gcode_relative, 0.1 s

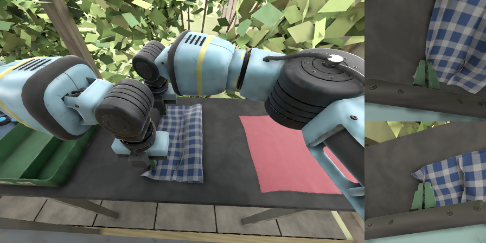R 576 93 865, 18 0 -98, 0 -100 0, 2. L 372 97 863, 0 0 -100, -1 -100 0, 3. Base. Head 3 49. Camera 219 4 1217, 66 3 -75, 5 -100 0

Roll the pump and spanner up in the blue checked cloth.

T1 G91 G1 X0.0 Y0.0 Z0.0 A0.0 B0.0 C0.0 S0.0
T2 G91 G1 X0.0 Y0.0 Z0.0 A0.0 B0.0 C0.0 S6.1
